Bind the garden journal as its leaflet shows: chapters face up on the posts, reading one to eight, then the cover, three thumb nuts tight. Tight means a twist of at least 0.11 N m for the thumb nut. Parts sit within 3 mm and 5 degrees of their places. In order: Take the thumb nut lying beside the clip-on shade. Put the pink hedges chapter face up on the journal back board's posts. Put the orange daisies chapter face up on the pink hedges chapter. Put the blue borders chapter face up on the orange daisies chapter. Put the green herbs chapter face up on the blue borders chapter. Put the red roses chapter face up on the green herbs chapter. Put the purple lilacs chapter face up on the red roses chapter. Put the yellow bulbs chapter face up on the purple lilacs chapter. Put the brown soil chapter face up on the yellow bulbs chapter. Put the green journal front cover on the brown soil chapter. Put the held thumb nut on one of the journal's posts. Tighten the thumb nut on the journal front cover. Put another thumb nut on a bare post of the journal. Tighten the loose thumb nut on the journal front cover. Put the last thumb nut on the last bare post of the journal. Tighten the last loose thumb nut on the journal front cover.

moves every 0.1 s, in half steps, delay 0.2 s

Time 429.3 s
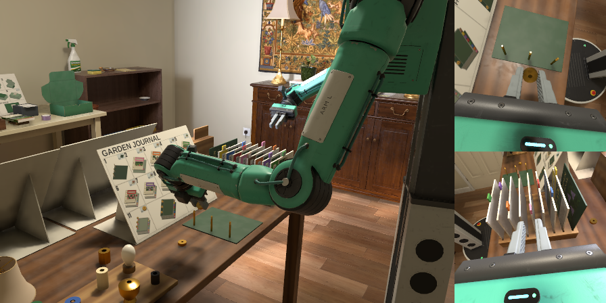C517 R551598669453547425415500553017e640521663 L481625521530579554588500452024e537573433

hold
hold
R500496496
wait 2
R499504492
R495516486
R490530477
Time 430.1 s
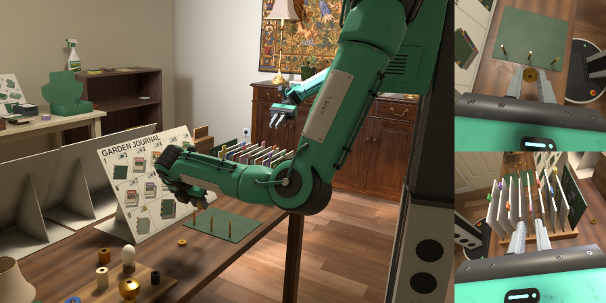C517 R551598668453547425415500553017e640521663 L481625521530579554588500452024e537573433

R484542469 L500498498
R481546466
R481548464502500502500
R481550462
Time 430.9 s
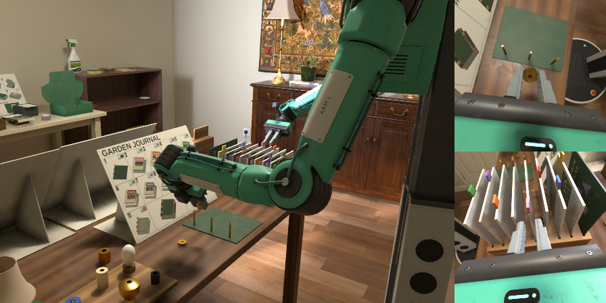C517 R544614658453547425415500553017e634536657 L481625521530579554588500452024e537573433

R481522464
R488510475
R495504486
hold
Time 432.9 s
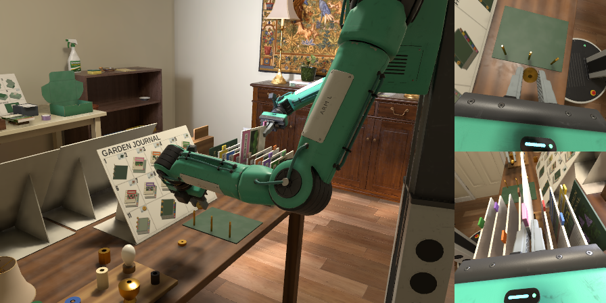C517 R537599647451539422415500553005e639530659 L481625521530579554588500452024e537573433

R502426470476508504500e522472504
R502452452474512498500
R505478434472516494500
R506492426473520492500
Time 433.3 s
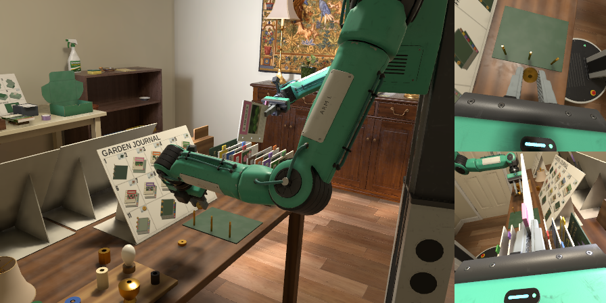C517 R537579644446523419417503556005e644521662 L481624521530579554588500452024e537573433

R506496422473522490500
R506498422471522490500
R506500424471520490500
R506500424471520490500e533532464
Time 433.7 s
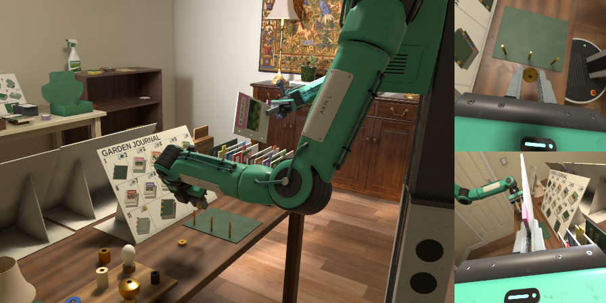C517 R538576629436510424427520565005e652523657 L481625521530579554588500452024e537573433

R506498424473520490500
R506500424473520490500
R504502424471520490500
R504504426473520490500
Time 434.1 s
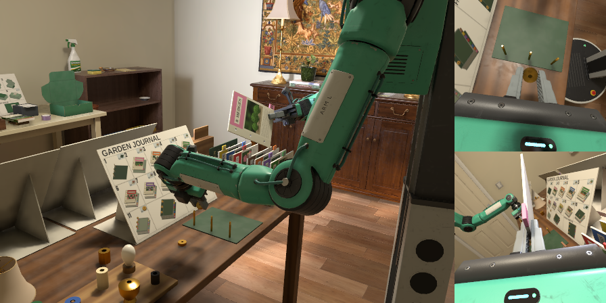C517 R538576613425501434440540569005e660529649 L481625521530579554588500452024e537573433

R499514430473520490500
R495526433473520490500
R491536437473522490500
R491542437473522490500
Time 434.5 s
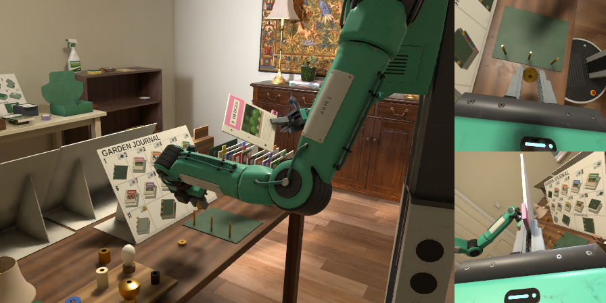C517 R538579597415495447455559567005e668539635 L481624521530579554588500452024e537573433

R489546437471520490500e505556410
R489546439473520490500
R489546439473520490500
R489546441473520490500
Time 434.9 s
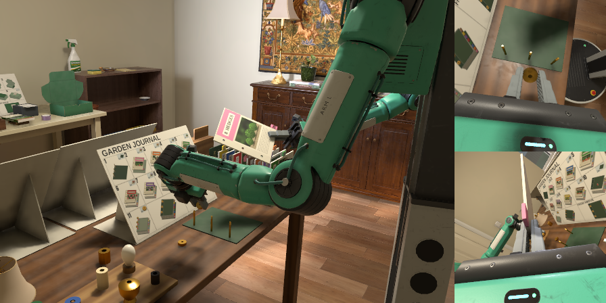C517 R536586586408492462469574560005e670553616 L481625521530579554588500452024e537573433

R489546441473520490500
R491550439473520488500
R488556445473520488500
R484562451473520490500
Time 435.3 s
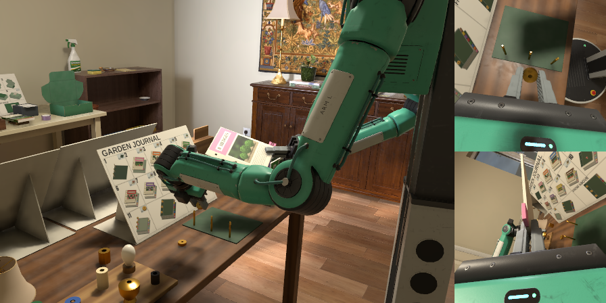C517 R533598571402494480486589544005e670562592 L481625521530579554588500452024e537573433

R479576458475518490500
R475586464477518490500
R475588466479516492500e443526433
R475578466481514492500e442522445
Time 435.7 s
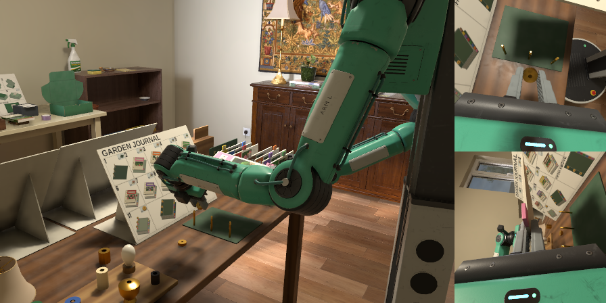C517 R529613560400500496499597526005e665567569 L481625521530579554588500452024e537573433

R480558472486510495500e455516460
R487536481492506497500
R497516490
hold
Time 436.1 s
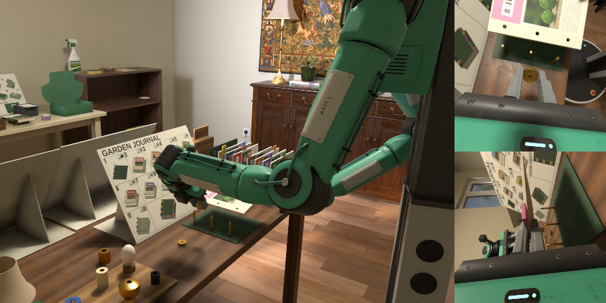C517 R523630553400505506506599512005e653572556 L481625521530579554588500452024e537573433

hold
hold
hold
hold
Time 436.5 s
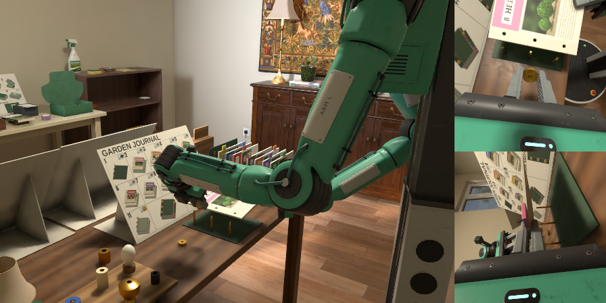C517 R522632552400506507507599511005e651573555 L481625521530579554588500452024e537573433

R502500504
hold
hold
hold
R500502498
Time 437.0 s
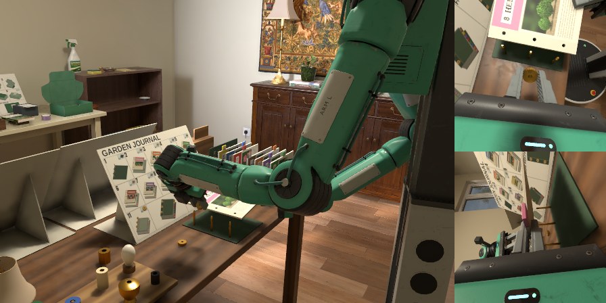C517 R522632552400506507507599511005e651573555 L481625521530579554588500452024e537573433

R498504494500502502500
R498506494500504502500
R498506494500504500500
hold
hold
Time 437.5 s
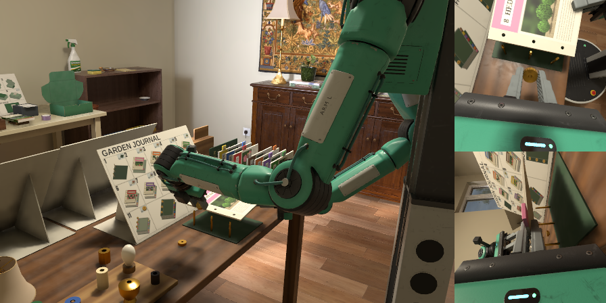C517 R522633551400506508507599510005e649573553 L481625521530579554588500452024e537573433

R502498500
hold
hold
R500498496
R496500494
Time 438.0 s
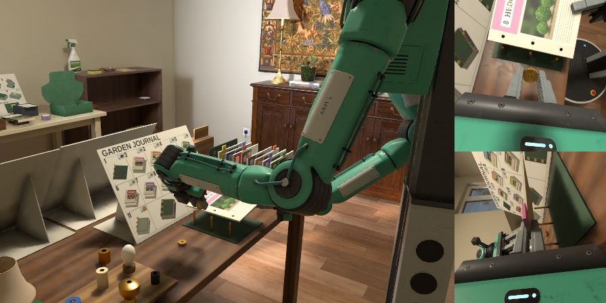C517 R521634551401506509507599510005e649573552 L481625521530579554588500452024e537573433

R495500492
R497500492
R497498492
R497498492
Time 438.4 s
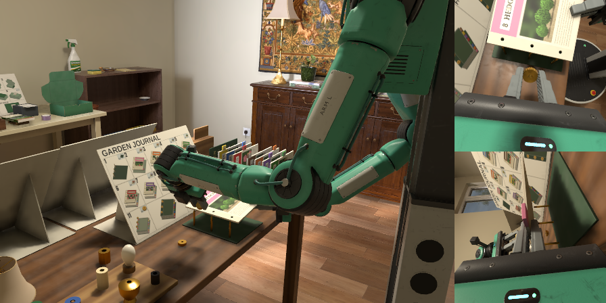C517 R520634549401506509507599510005e648573551 L481625521530579554588500452024e537573433

R497500492
R496502494
R498504498
R502508500
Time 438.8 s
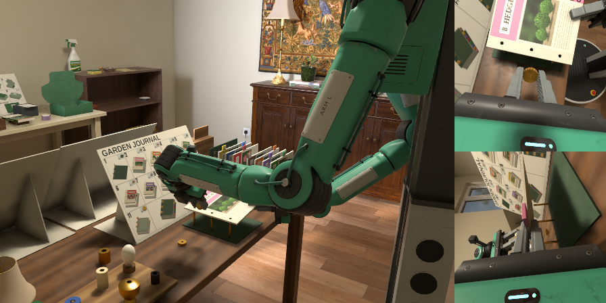C517 R519635547401506509507599510005e647573550 L481625521530579554588500452024e537573433

R502510500
R502508500
hold
hold
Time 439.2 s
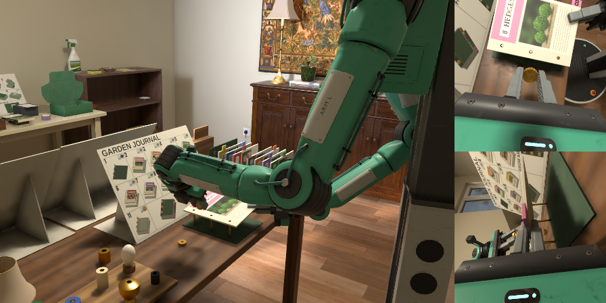C517 R519637547401506509507599510005e645574550 L481625521530579554588500452024e537573433

hold
R502500502
R502506502
R502512500
R502524500
R502534500
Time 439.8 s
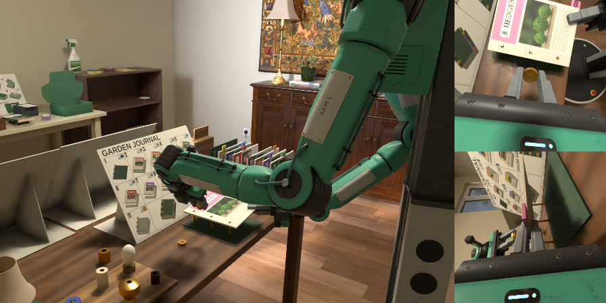C517 R519638547401506509507599510005e644574550 L481625521530579554588500452024e537573433

R502536500
R502530502
R500520502
R502510500500500500515
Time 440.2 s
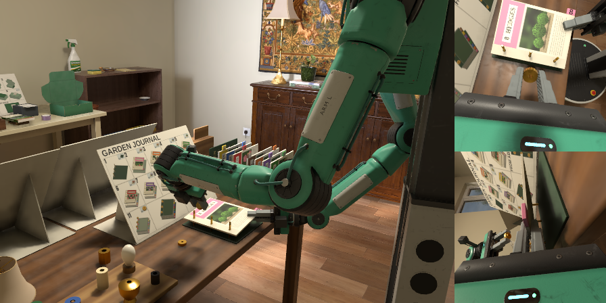C517 R519645547401506509507599510005e640576551 L481625521530579554588500452024e537573433

R502502500500500500505
hold
hold
hold
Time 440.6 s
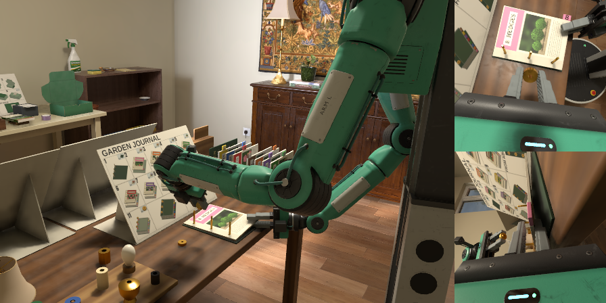C517 R519648547401506509507599510016e637577551 L481625521530579554588500452024e537573433

R510498499
R520496498
R536494499
R546490500502500502508
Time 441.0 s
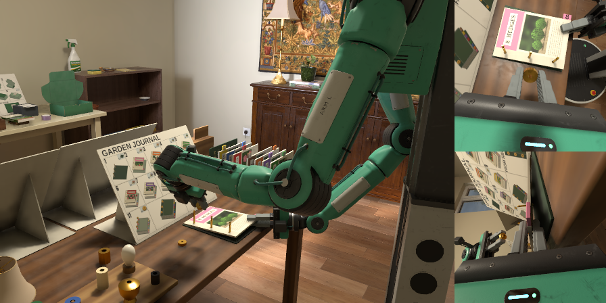C517 R519648547401506509507599510009e638577551 L481625521530579554588500452024e537573433

R548474502506496502500
R540450507512490503500
R533426515518486503500
R529408518522482506500e574474552
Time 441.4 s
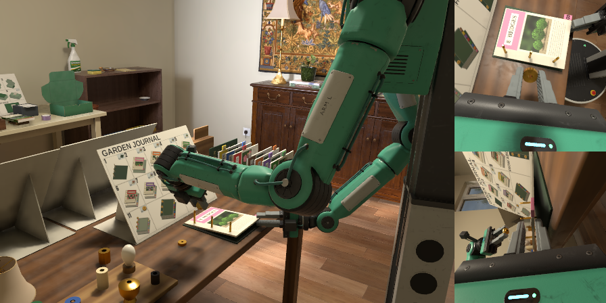C517 R528645546400506508507599512017e646574552 L481625521530579554588500452024e537573433

R526398522523480508500e571472568
R524396524523480508500e565470571
R524396524523480508500e560468575
R524400524524480506500e552468584
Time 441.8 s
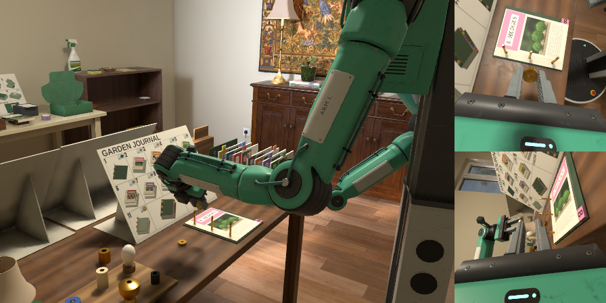C517 R534627550400503496501596528017e662568562 L481625521530579554588500452024e537573433

R523410536526478506500e540468599
R520424550525478508500e527468612
R519440568525478508500
R518454580527476508500
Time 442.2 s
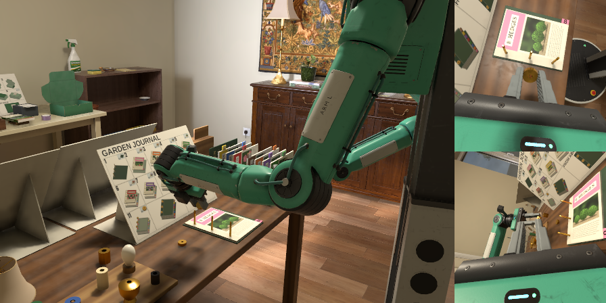C517 R539606556402501481492589545017e674561580 L481625521530579554588500452024e537573433

R518460584527476508500
R517460586527478508500
R519462586527478508500
R520462584527476508500
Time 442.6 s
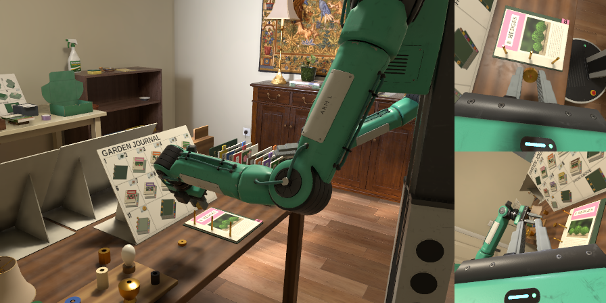C517 R542595572407502464479578559017e675552609 L481625521530579554588500452024e537573433

R520464584528476506500e480420609
R518470584528478506500e477418596
R516482583527478508500
R516494579527478508500
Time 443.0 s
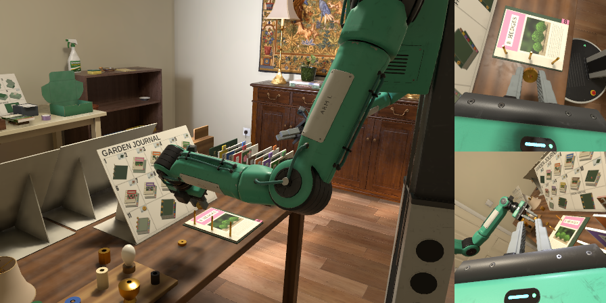C517 R547587591414507449464563569017e672536634 L481625521530579554588500452024e537573433

R516504577530478506500
R516510575528478506500
R516512577527476508500
R514514575528476506500e463466539
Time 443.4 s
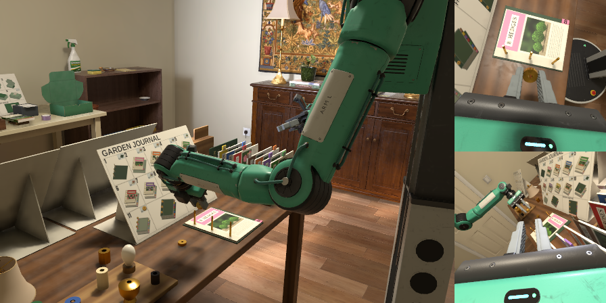C517 R550585610424515437449545573017e667521649 L481625521530579554588500452024e537573433

R514514577528478506500e463466537
R514514577528478506500
R516520573528478506500
R517528569528478506500
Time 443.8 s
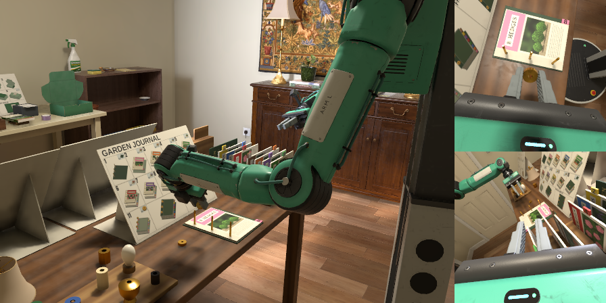C517 R553588627435526429434527570017e659514657 L481625521530579554588500452024e537573433

R513548559526480506500
R512570547522482506500
R509584535520484504500
R508586529518486503500
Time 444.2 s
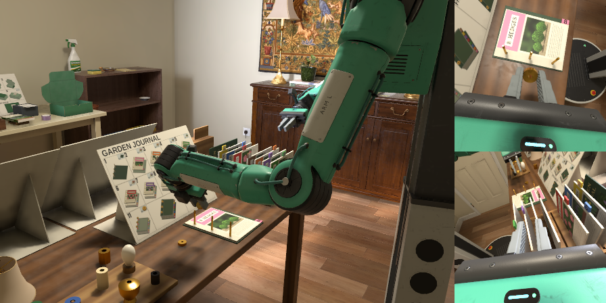C517 R556596643445538425422510562017e653514661 L481625521529579554588500452024e537573433

R506566521514490503500
R505544510510494501500
R504520504506496500500
hold
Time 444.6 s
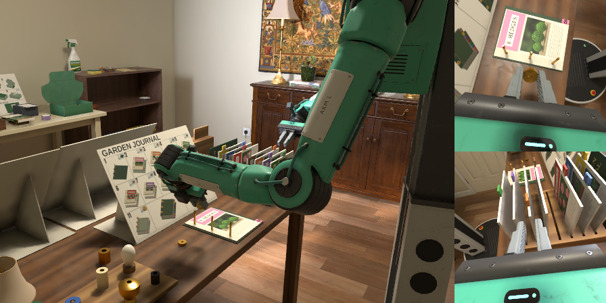C517 R558612649451544425416502555017e647528657 L481625521530579554588500452024e537573433

hold
hold
hold
hold
R502496494
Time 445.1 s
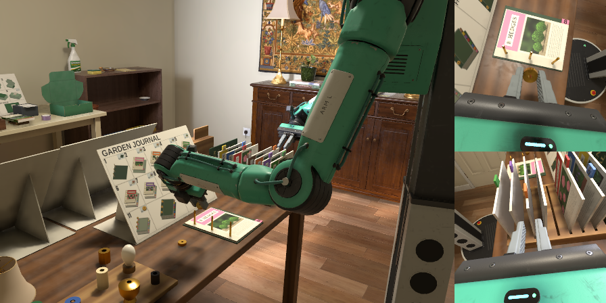C517 R558616651453546425415500553017e646530657 L481625521530579554588500452024e537573433

hold
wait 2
R496500494
R493504487
R488510477
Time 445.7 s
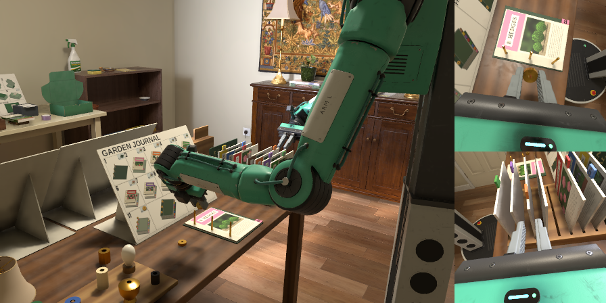C517 R558616650453546425415500553017e646529657 L481625521530579554588500452024e537573433

R484514469
R481518464
R479520462
R483516467
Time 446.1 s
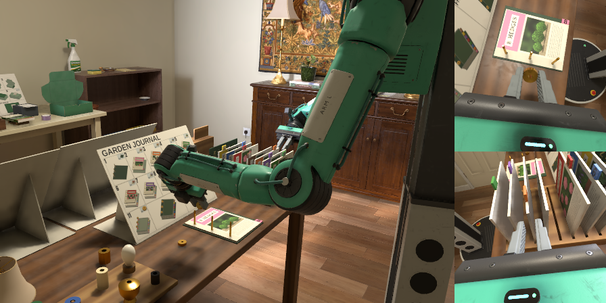C517 R556618646453546425415500553017e645532655 L481625521530579554588500452024e537573433

R488512473
R491506483
R497502492
hold
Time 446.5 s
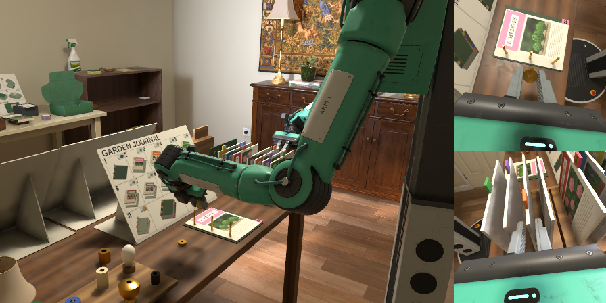C517 R552622640453546425415500553017e643537653 L481625521530579554588500452024e537573433

hold
R502498498502500500483
hold
hold
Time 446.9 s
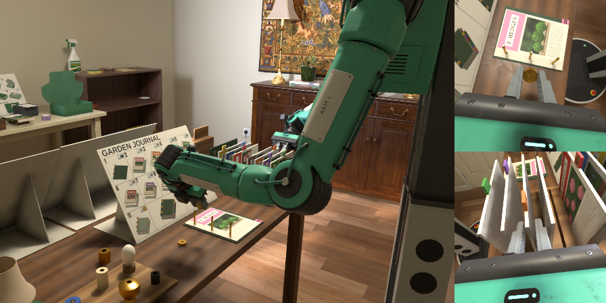C517 R551623639453546425415500553017e643538653 L481625521530579554588500452024e537573433

hold
hold
R502488496
R500474496500500500500
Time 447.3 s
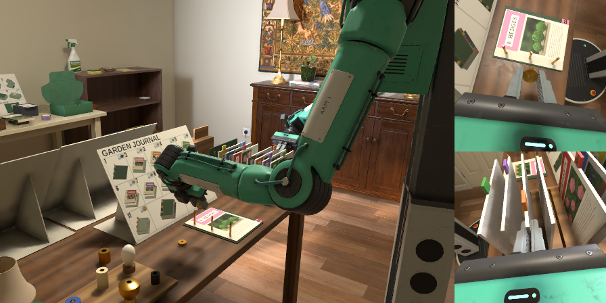C517 R551623639453547425415499553005e643537653 L481625521530579554588500452024e537573433

R500452498
R502434498496500502500
R502416496492500505500e514444525
R500402496487500507500
